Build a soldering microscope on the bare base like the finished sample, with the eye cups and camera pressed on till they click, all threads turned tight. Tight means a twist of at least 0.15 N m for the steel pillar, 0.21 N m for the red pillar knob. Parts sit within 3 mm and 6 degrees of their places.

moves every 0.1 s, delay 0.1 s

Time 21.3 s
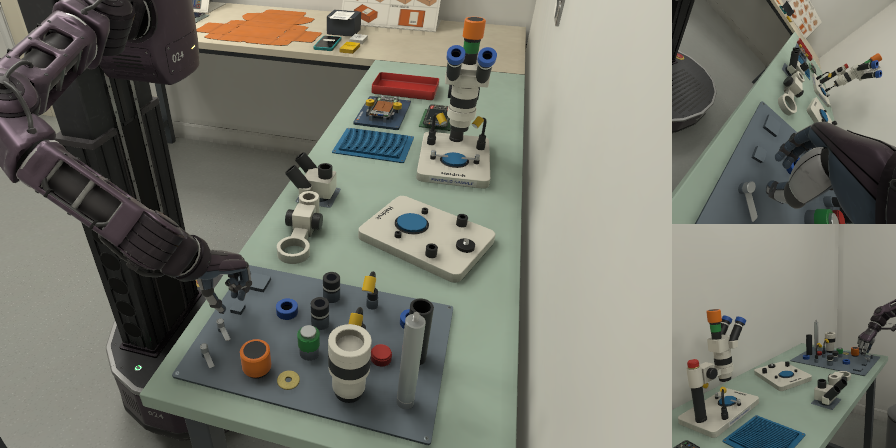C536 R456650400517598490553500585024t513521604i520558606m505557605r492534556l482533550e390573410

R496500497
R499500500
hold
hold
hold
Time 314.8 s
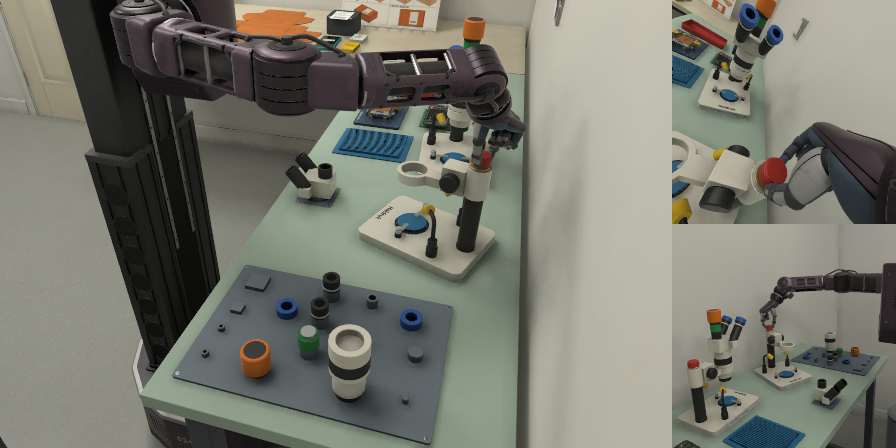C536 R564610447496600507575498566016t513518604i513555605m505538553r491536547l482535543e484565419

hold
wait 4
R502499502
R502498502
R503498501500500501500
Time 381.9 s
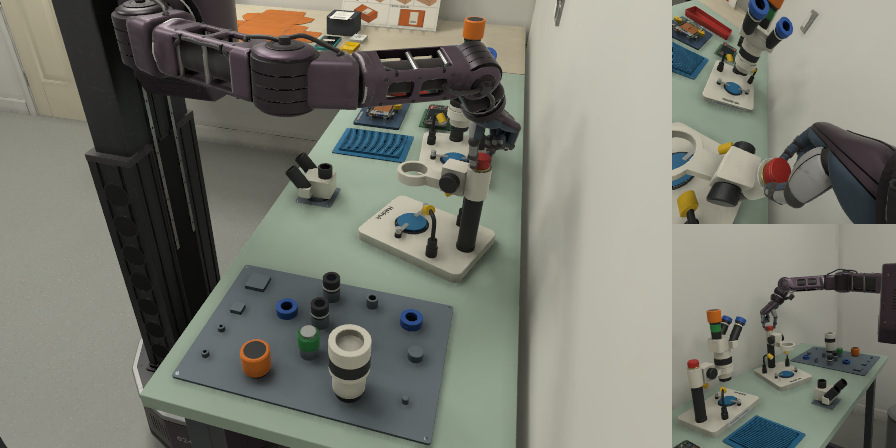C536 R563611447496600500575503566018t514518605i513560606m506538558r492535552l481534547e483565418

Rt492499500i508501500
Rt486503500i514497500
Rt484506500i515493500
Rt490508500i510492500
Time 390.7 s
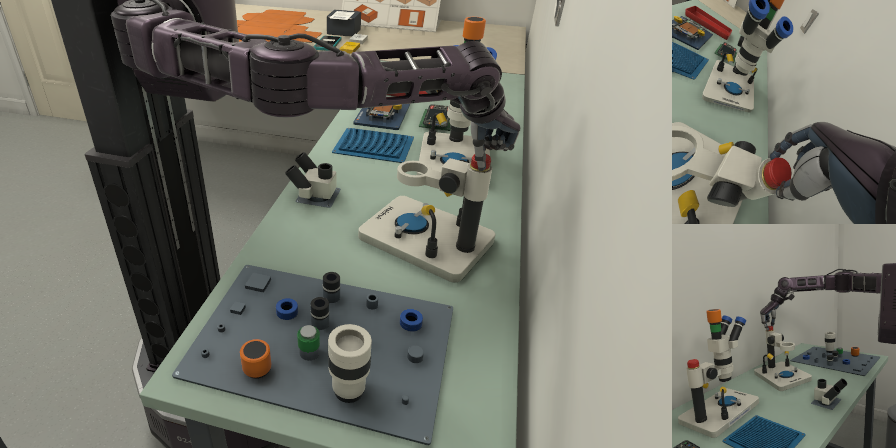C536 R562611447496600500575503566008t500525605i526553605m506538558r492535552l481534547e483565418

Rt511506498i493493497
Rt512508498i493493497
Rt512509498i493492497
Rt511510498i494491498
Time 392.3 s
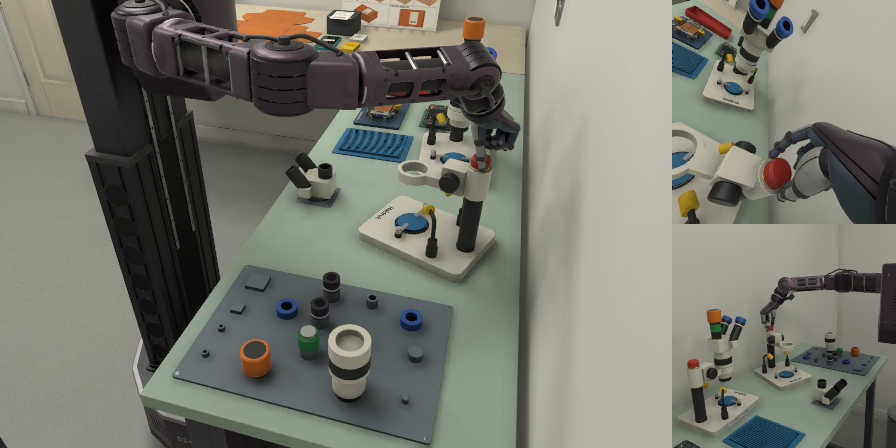C536 R562611447496600500575503566009t498524605i528553606m506538558r492535552l481534547e483565418

Rt509507500i494492498
Ri495493498
R500500501t510506499i494493497
Rt511507498i493493497
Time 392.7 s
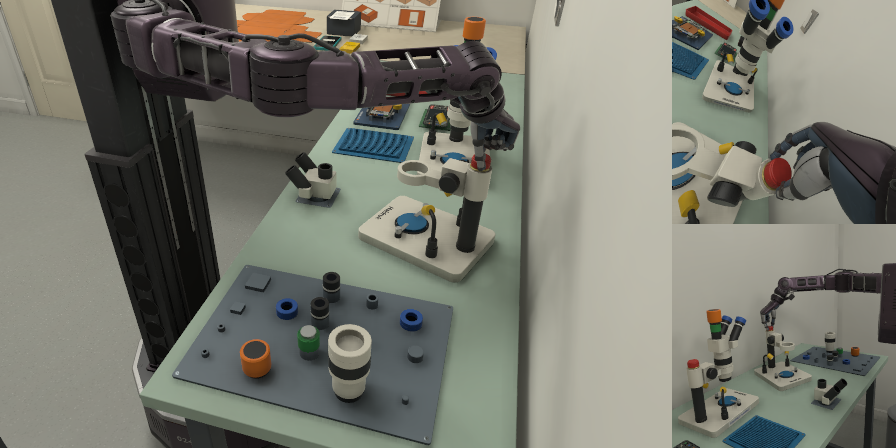C536 R562611447496600500575503566009t500524605i525554606m506538558r492535552l481534547e483565418

Rt512507498i493493497
Rt512508498i493492497
Rt511510497i493491497
R499499501t510511497
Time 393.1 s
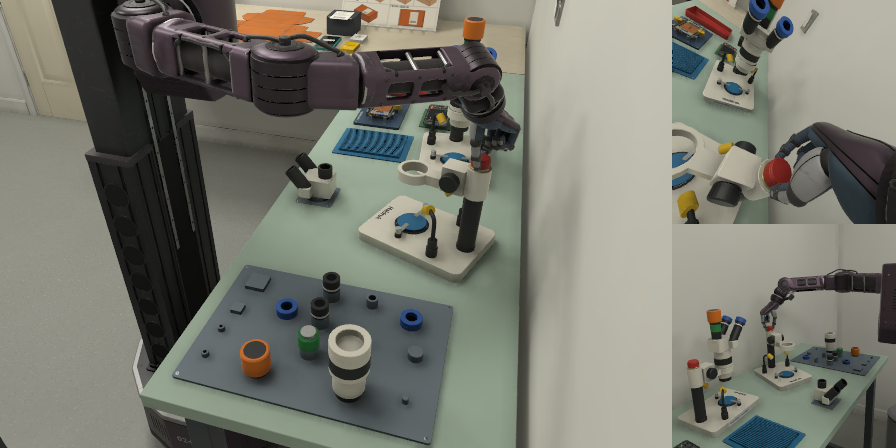C536 R563612447496600500575503566015t508520605i518557606m506538558r492535552l481534547e483565418

Ri497490498
Rt503499500i497502500
Rt502496500i498504500
Rt500496500i500504500
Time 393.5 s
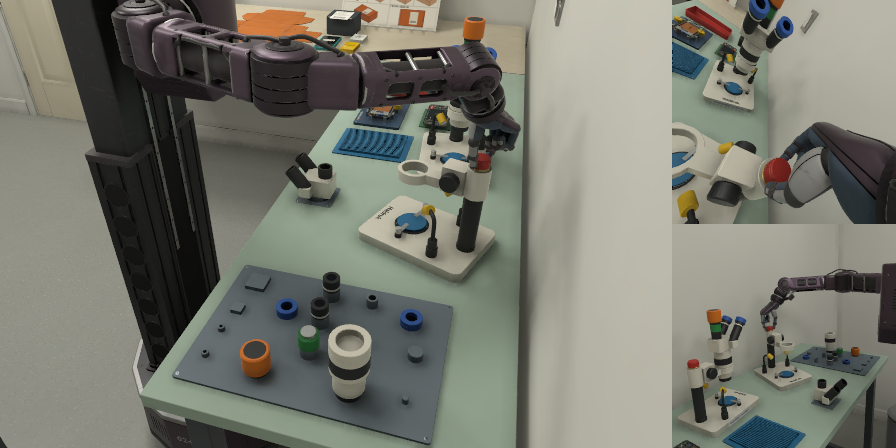C536 R563612447496600500575503566017t513519605i512560606m506538558r492535552l481534547e483565418

Rt495497500i506502500
Rt488501500i512499500
Rt484505500i515495500
Rt488508500i512493500
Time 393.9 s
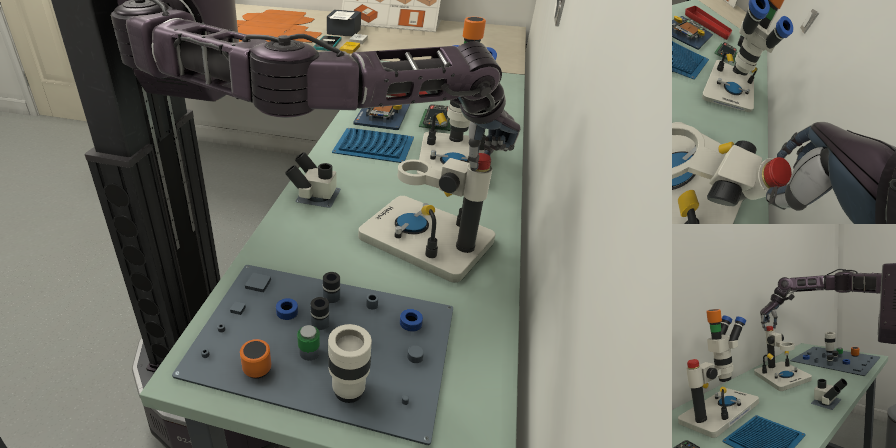C536 R563612447496600500575503566021t506516605i521562606m506538558r492535552l481534547e483565418

Rt495509499i505492499
Rt503511499i497490498
Rt507511499i493489498
Rt509507500
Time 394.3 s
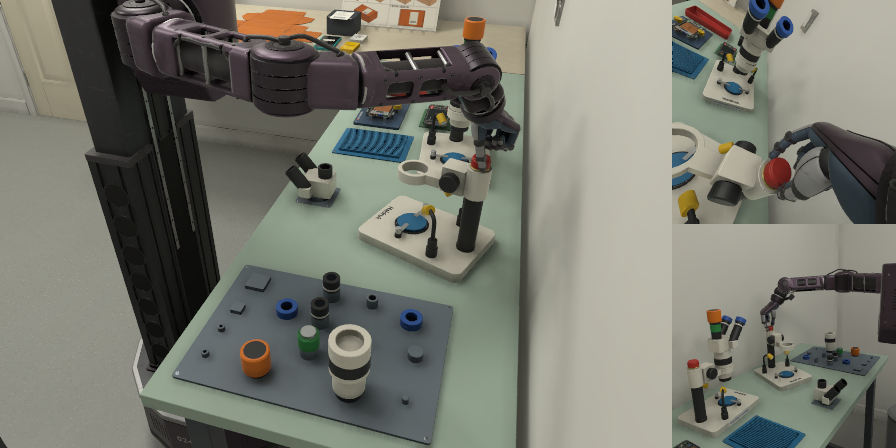C536 R563612447496600500575503566008t499525604i528553605m506538558r492535552l481534547e483565418

Ri495492498
Rt510506499i495492497
Rt510507499i493493497
Rt511507498i492493497
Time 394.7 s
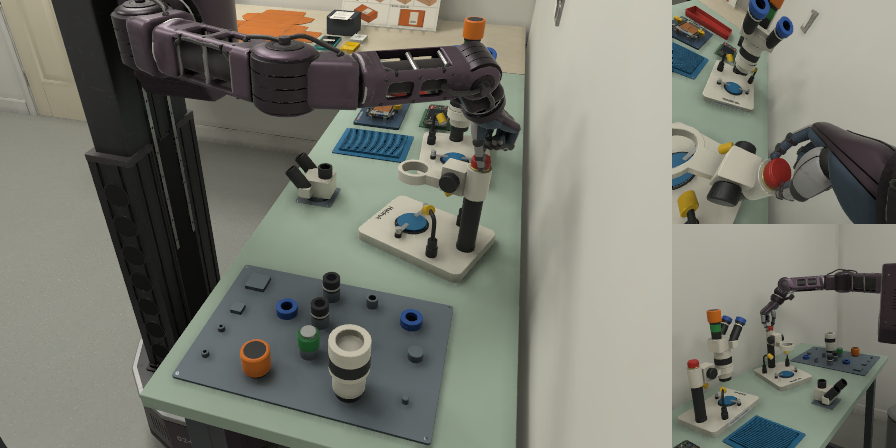C536 R563612447496600500575503566009t501524604i525554606m506538558r492535552l481534547e483565418

Rt512508498i492492497
Rt512509497i493491497
Rt512510497i494490497
hold
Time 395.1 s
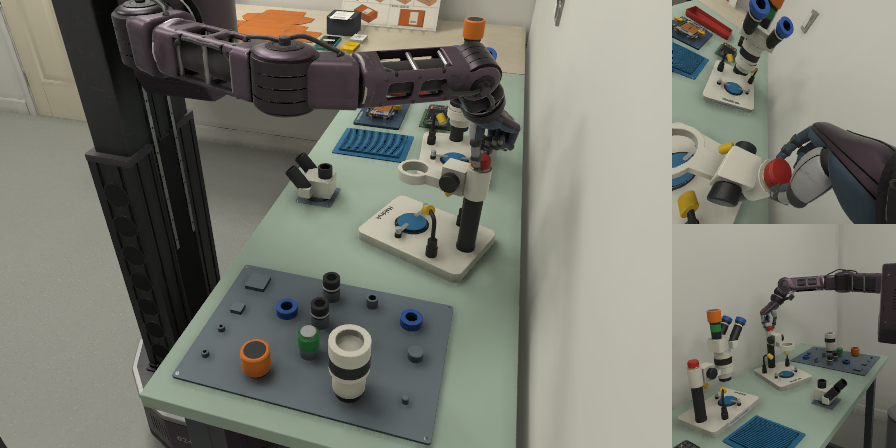C536 R563612447496600500575503566015t508520604i516558606m506538558r492535552l481534547e483565418

Rt506500500i497500500
Rt504497500i498503500
Rt503496500i499504500
Rt498497500i503503500
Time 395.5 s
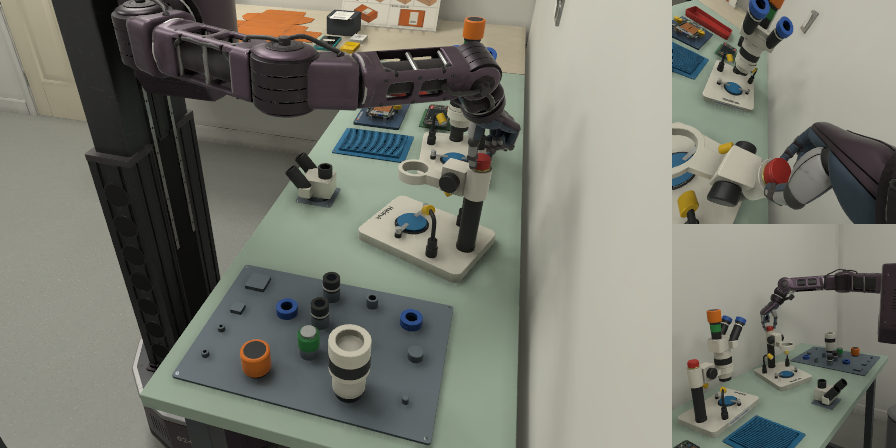C536 R563612447496600500575503566019t514518604i512561606m506538558r492535552l481534547e483565418

Rt490500500i509500500
Rt485504500i515496500
Rt484507500i514493500
Rt492508500i508492500
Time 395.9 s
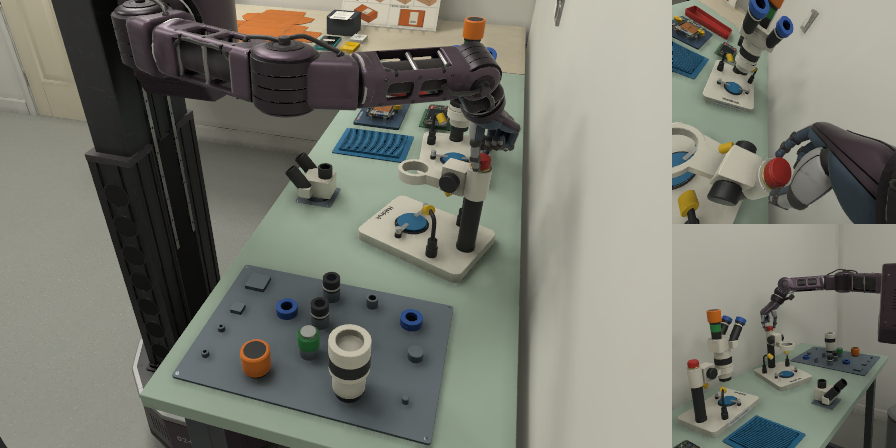C536 R563612447496600500575503566019t503517605i524561606m506538558r492535552l481534547e483565418

Rt501510500i500491499
Rt507512499i494489498
Rt508511499i494490497
Rt509507500i495492498
Rt509506499i494493497
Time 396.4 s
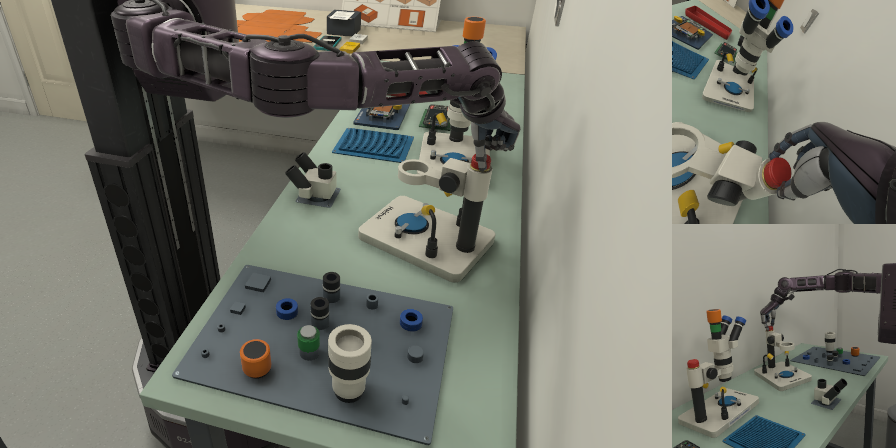C536 R563612447496600500575503566007t499526605i527553606m506538558r492535552l481534547e483565418

Rt510506499i493493498
Rt511506498i492493497
Rt512507498i492493497
Rt513508498i493492497
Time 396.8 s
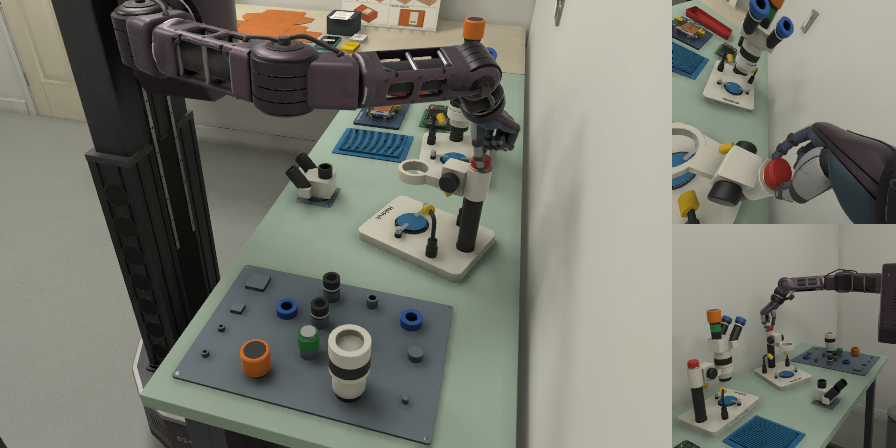C536 R562612447496600500575503566011t501523604i523555606m506538558r492535552l481534547e483565418

Rt513509498i494491498
Ri495491498
Rt510511498
Rt506507498i498493498
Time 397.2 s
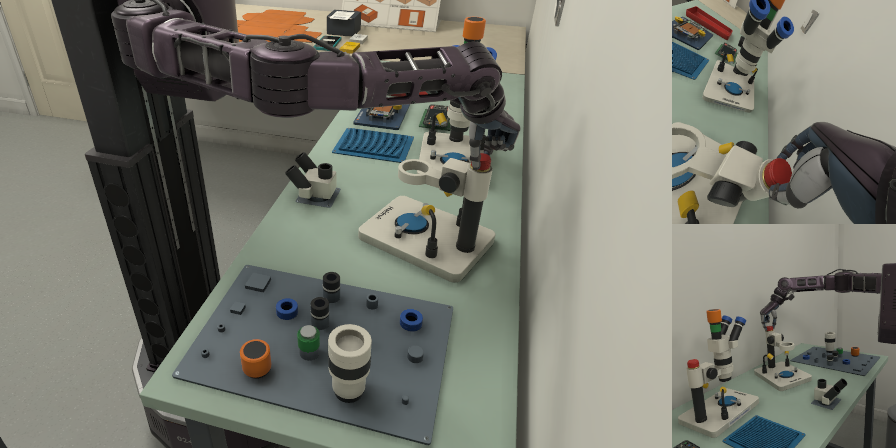C536 R563612447496600500575503566015t508520605i515558606m506538558r492535552l481534547e483565418

Rt505500499i498501499
Rt505495500i498505500
hold
Rt502497500i500502500
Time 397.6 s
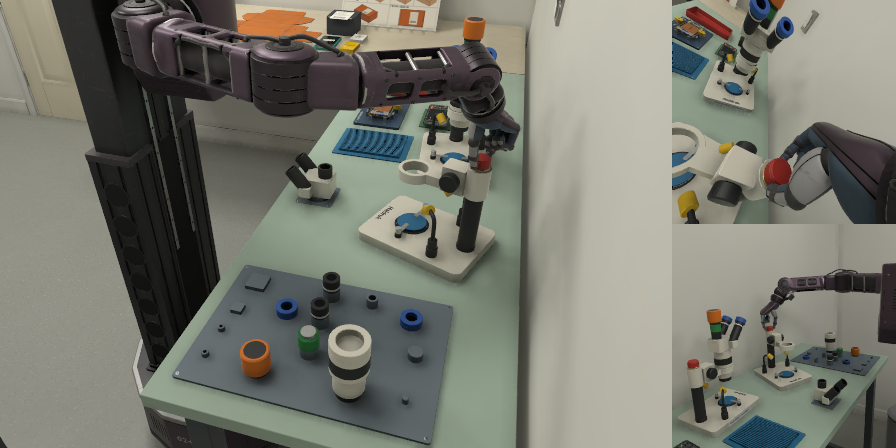C536 R563612447496600500575503566019t512518604i512561605m506538558r492535552l481534547e483565418

Rt500499500
Rt499500500i502500500
Rt499500500i500501500
Rm500499502r500500501l500500501
Rt499500500m500499504r500500502
hold
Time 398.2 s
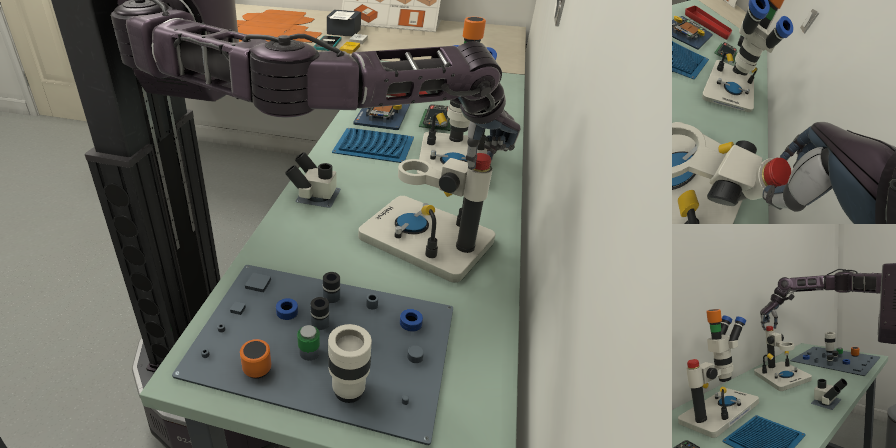C536 R563612447496600500575503566022t513515604i512563606m506537559r492535552l481534548e483565418

hold
Rr500499502l501499502
hold
Rr500499501l500500501
Rl500499500
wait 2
R499497501t500496500i500504500
R499495501
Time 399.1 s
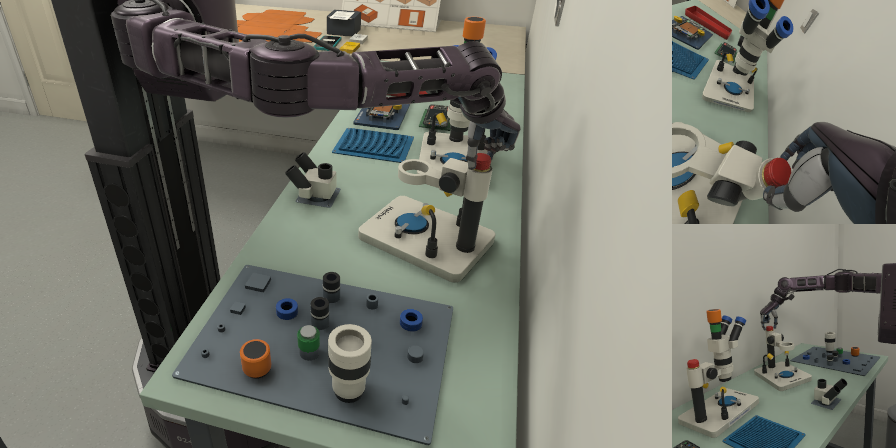C536 R563612447496600500575503566022t513515604i512564606m506537562r492534555l482532550e483565418

R499492501
R500491502
R500492502
R499494502
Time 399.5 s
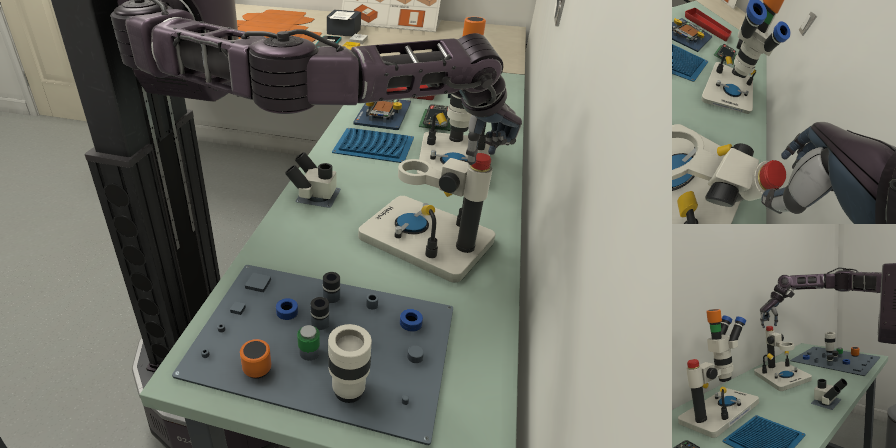C536 R563608447496600500575503566028t513511604i512567606m506537562r492534555l482532550e483564418

R499496501
hold
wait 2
Rt500499500i501501500
Rt500495501i502507501m499501510
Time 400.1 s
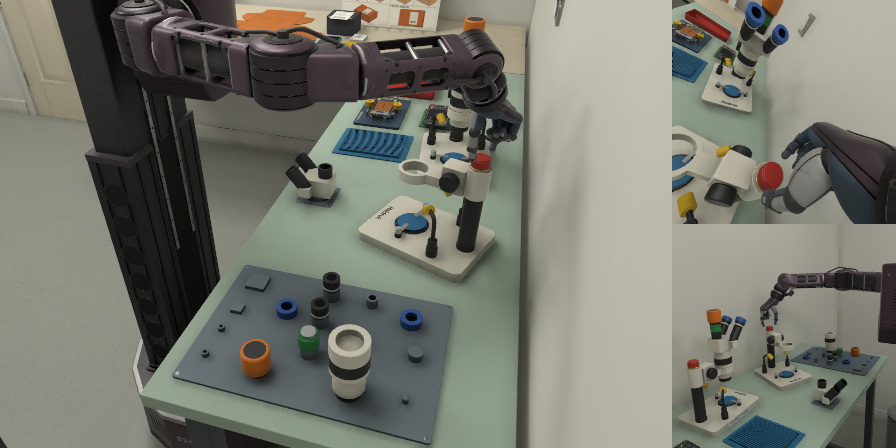C536 R563607447496600500575503566028t513511604i512567606m506537562r492534555l482532550e483563418

Rt500487501i504514501m498511529
Rt500482499i505516499m499537540
Rt500484498i506514498m500549532
Rm501541514
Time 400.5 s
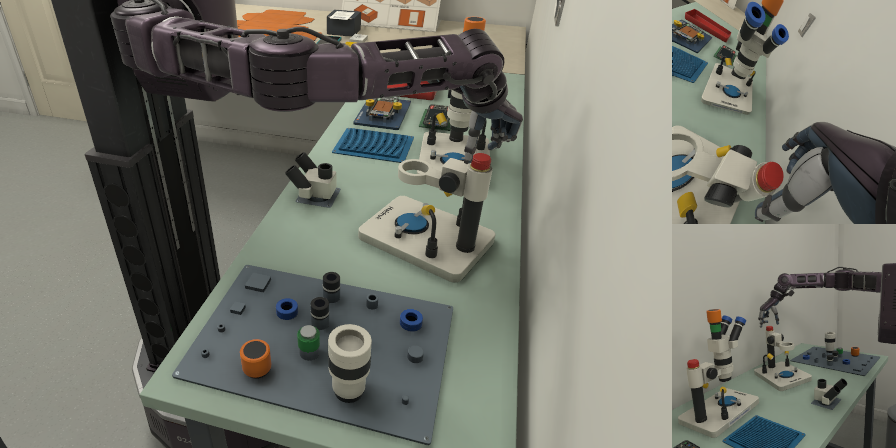C536 R563607447496600500575503566060t513497605i517582606m504557599r492534555l482532550e483563418

Rm501523502
Rm501508499
hold
R499500501t500511501i500486501m500489499
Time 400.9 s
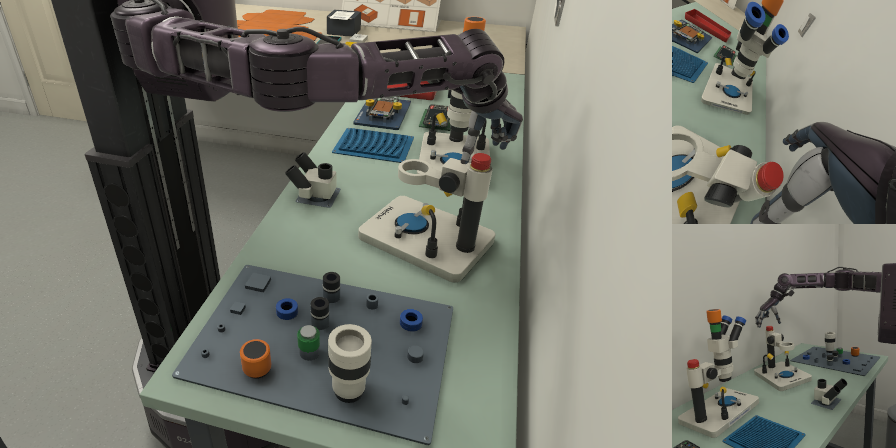C536 R563607447496600500575503566080t513490603i520589604m505589606r492534555l482532550e483563418

R499501501
R499503502500500499500t500514501i500488500m500489500
R499504502t500511500i500490500m500488500
R499505501500500498500t500510500i500496500m500489500
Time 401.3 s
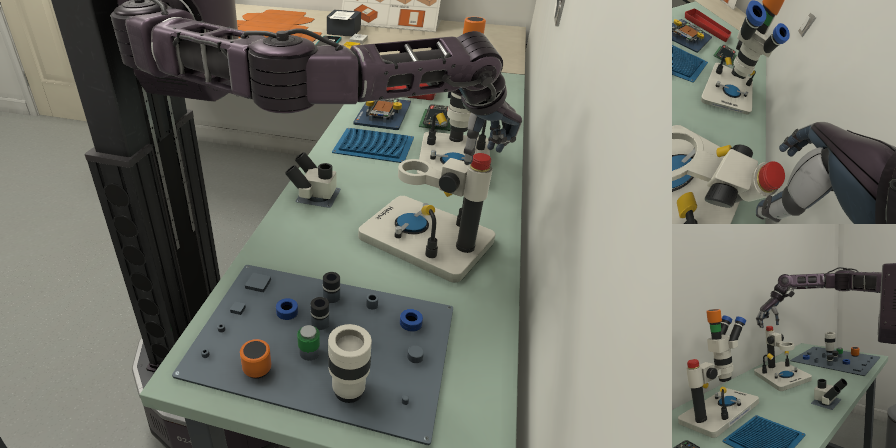C536 R562608447497600500575502566060t513503605i520574605m505577605r492534555l482532550e483563418

R499506501t500505500i500496500m500495500
R499505501500500498500t500501500i500499500
R499503502t500506500i500496500m500498500r500500499l500501499
R499502502t500502500i500499500m500498500r500500501l500501500
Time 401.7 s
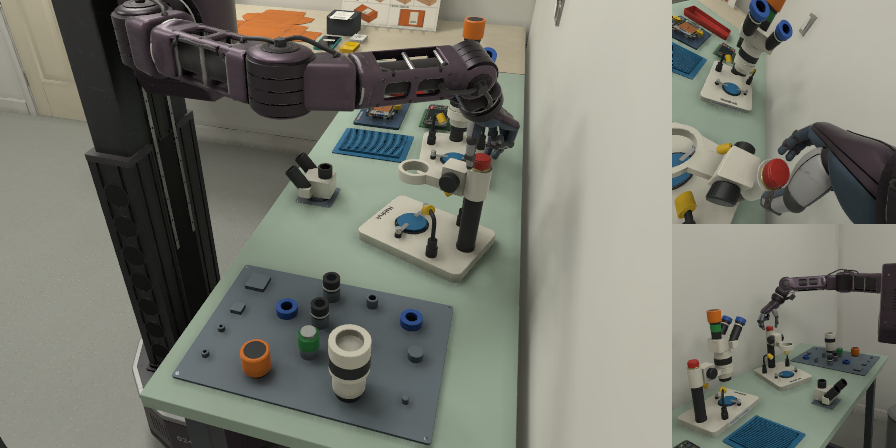C536 R562611447499600500575501566047t513509605i520569606m505570605r492534555l482532550e482565417

Rt500508499i500496499m500495499r500500499l501501499
Rt500499500i500500499m500499500r500500501l501500501
Rt500498500i500501500
hold
R500499501t500504500i500495500m500495500
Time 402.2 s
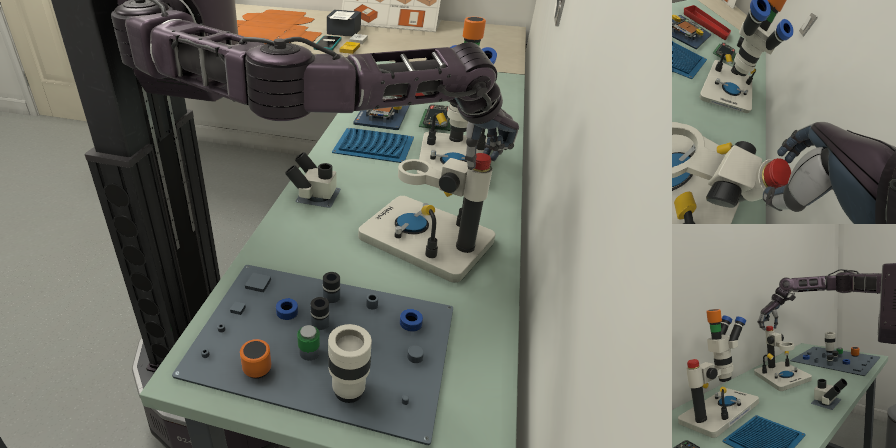C536 R562611447500600500575500566041t513513605i520567605m505567605r492534555l483533550e482566416

R500499501500500499500i500495500
Ri500495500m500495500
R499499501t500504500i500495500m500495500
Rt500504500m500495500
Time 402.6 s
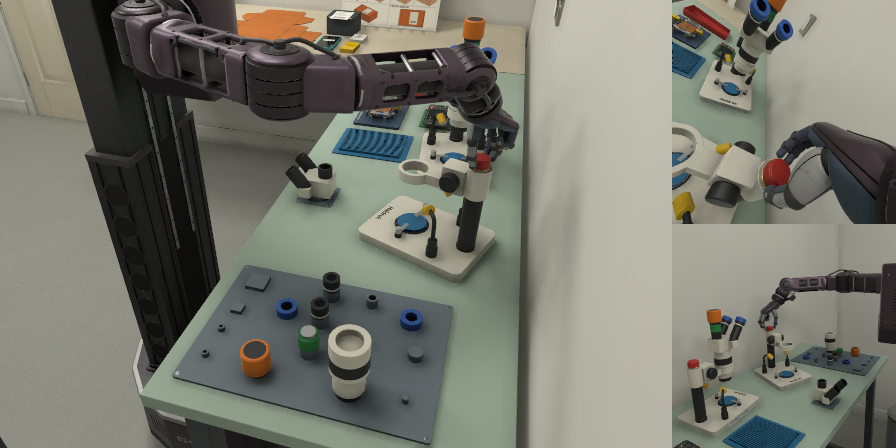C536 R563611447500600500575500566033t513516605i520563605m505562605r492534556l483533550e482566416

Rt500504500i500495500m500495500
Rt500500499i500496500m501500500
Rt500501500i499500500m500499500
Rt501513497i499495499m500494498r500500499l500500499
Rt502525493i499490497m499488496r500500497l500500498
Rt503532488i499485496m499485494
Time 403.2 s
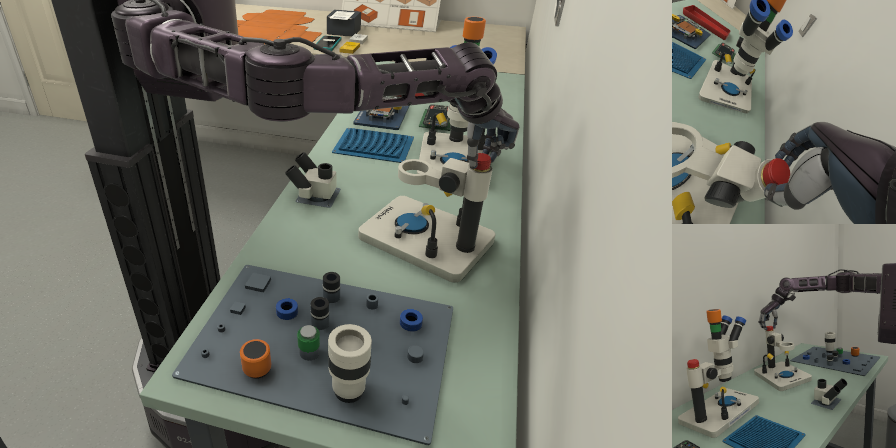C536 R563611447500600500575500566027t513519605i520559605m505558605r492534556l483533550e482566416

Ri498485495l500500498
Ri498484495m500484493r500500498l500500498
Rt504530488r500500498
R499499501500503500500r500500498l501500498
R499499501500507500500
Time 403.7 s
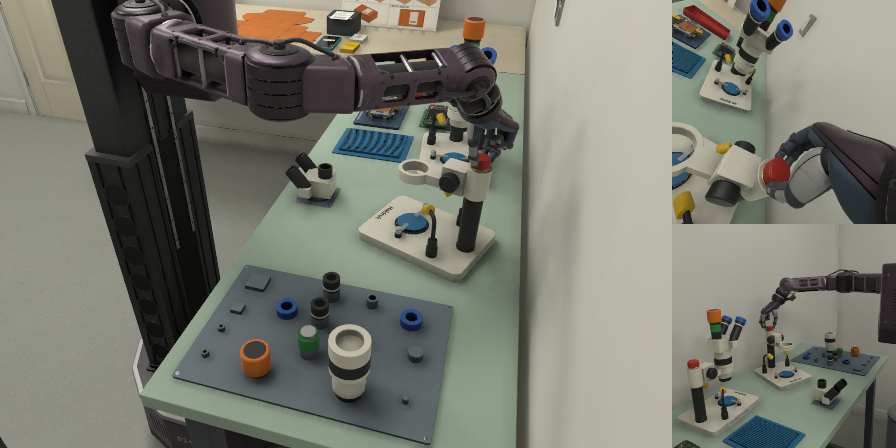C536 R563611447500600500575500566024t512521604i521557605m505557605r492534552l482533547e482566416

R499499502500510500500r500500498l500500498
R499499502500511500500
R500499501500511500500
R500499501500511500500t508530488i497486495r500501498l500501499
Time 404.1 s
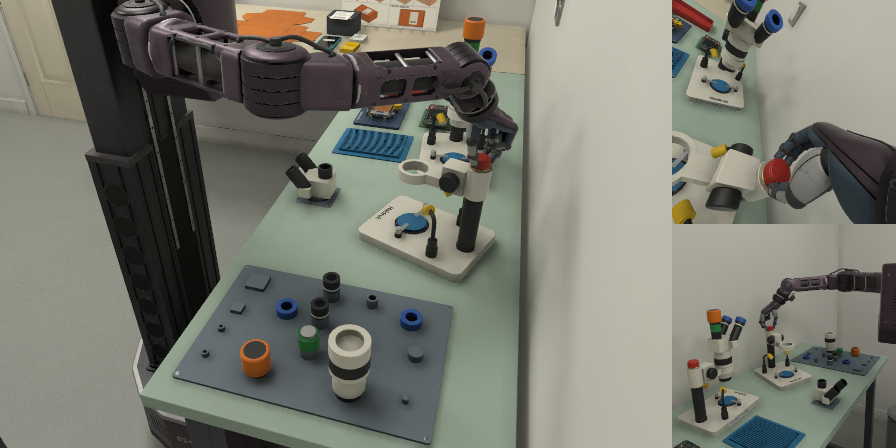C536 R562611447500600500583500556024t510521604i521557605m506558605r492534550l482533545e481564415

R499499501500511500500e498491498
R500499501500511500500t510531487l500501499
R500499500500511500500
R499499500499511500500t511531487r499501499l500501499
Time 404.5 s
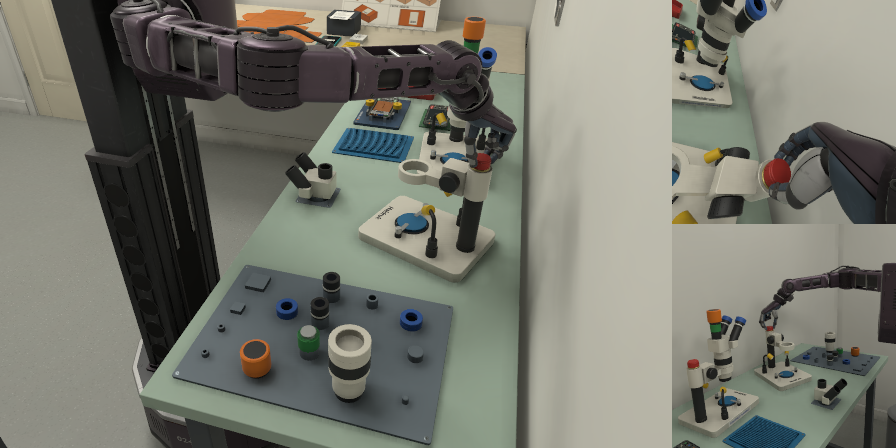C536 R563611447500600500591500542024t509521604i521556605m506558605r492535548l482534544e480561414

R499499501499511500500
R500499501500511500500
R500499500500512500500
R499499501500512500500
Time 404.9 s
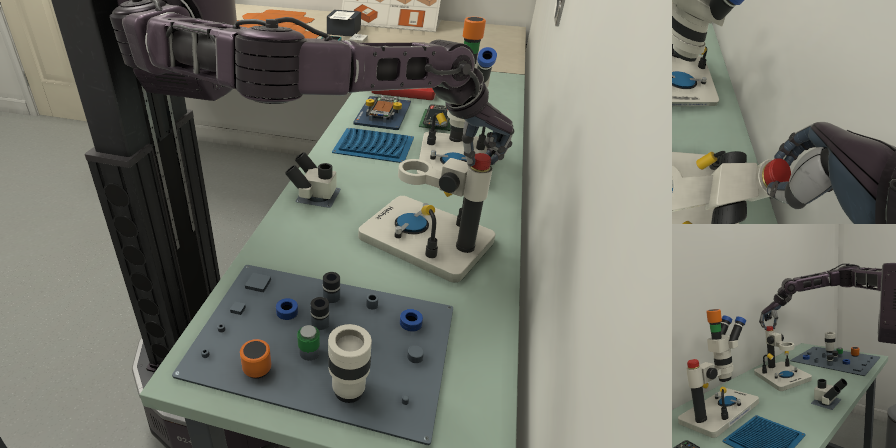C536 R563611447500600500596500528024t511521604i521557605m506558605r491535547l482535543e479559414

R500499501500510500500
R500499500500507500500
R499499500499505500500t510531488r500501499
R499499501499504500500
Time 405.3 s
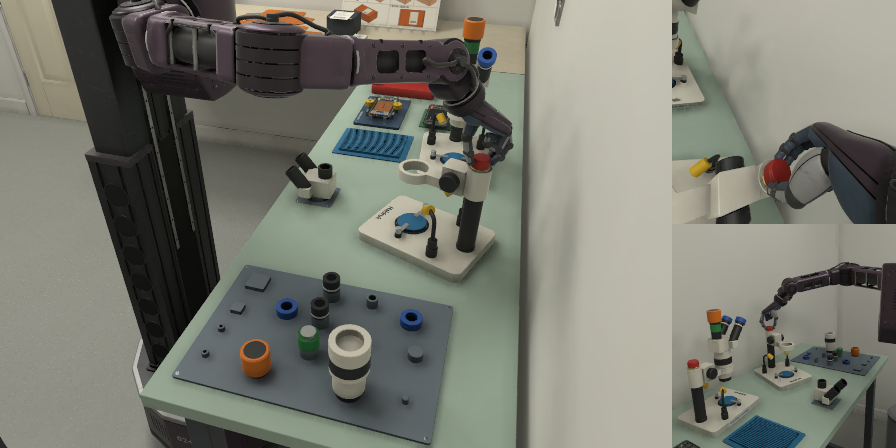C536 R563611447500600500599500515024t511521604i521557605m506558605r491535547l482535543e480557414

R500499501500504500500e501495502
R499499501500504500500
R499499501500504500500
R500499501500504500500
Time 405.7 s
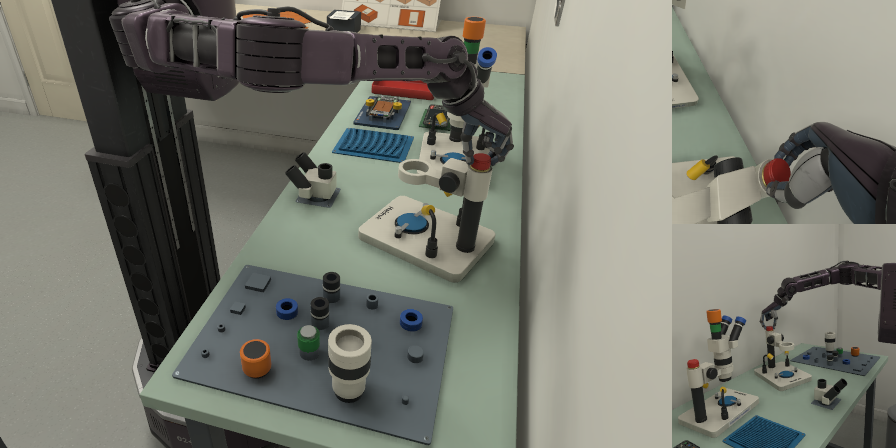C536 R563611447500600500600500510024t512521604i521557605m506558605r491536547l482535543e480556415

R499499501500504500500
R499499501500505500500
R500499501500505500500t510531487m498483493
R499499500500504500500
